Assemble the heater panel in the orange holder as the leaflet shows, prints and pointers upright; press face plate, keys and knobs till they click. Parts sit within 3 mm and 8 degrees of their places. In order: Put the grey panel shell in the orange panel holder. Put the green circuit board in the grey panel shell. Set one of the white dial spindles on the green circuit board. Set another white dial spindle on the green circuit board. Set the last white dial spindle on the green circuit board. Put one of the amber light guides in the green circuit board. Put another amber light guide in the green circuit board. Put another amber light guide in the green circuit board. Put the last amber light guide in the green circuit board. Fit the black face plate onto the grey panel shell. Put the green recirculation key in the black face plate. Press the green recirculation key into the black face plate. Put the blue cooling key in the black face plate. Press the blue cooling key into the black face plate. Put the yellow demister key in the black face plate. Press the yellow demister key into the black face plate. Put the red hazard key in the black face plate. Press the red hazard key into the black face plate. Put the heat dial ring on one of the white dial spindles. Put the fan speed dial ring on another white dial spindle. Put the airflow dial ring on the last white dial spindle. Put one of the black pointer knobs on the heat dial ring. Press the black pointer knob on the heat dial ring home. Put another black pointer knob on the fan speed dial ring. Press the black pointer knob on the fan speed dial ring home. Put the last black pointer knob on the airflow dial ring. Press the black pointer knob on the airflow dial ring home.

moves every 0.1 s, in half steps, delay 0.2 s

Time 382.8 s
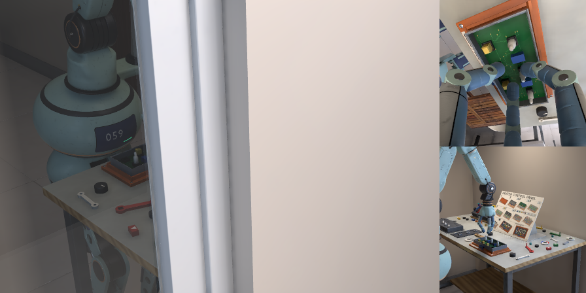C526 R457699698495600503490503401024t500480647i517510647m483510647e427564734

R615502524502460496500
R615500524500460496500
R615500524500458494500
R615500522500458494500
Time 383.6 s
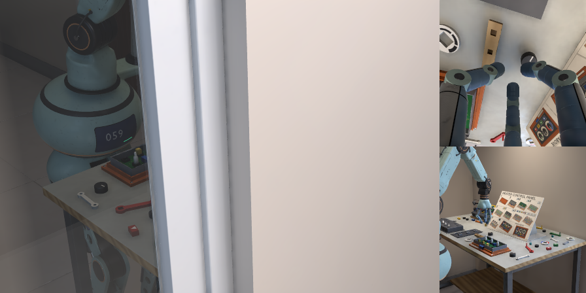C526 R507698709497600501550503414024t500480647i517510647m483510647e451576734

R616498510500460498500
R616502510500462498500
R616508510498462496500
R612514510498462496500
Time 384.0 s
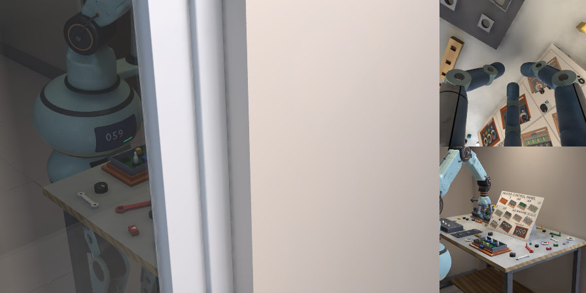C526 R533697712498600501574502433024t500480647i517510647m483510647e465587735

R596524507500468498500
R574532505500476498500
R542532501498486496500
R518526499
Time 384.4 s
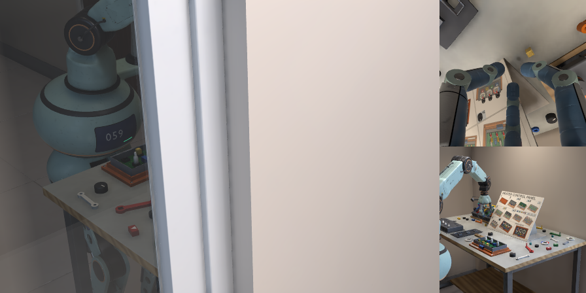C526 R557700715498600501590502456024t500480647i517510647m483510647e479607736

R506514498500498498500
hold
hold
R500500500
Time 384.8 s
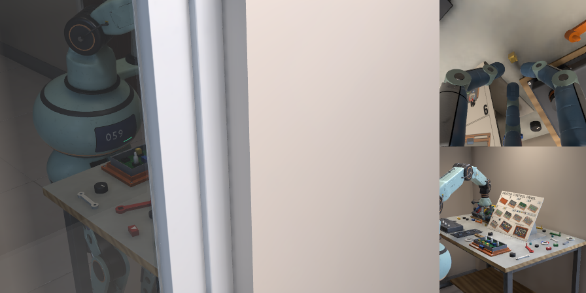C526 R563706715500600500593500462024t500480647i517510647m483510647e483615736

R500502500
R500514500
R500528502
R500540502
R500546502500502500500
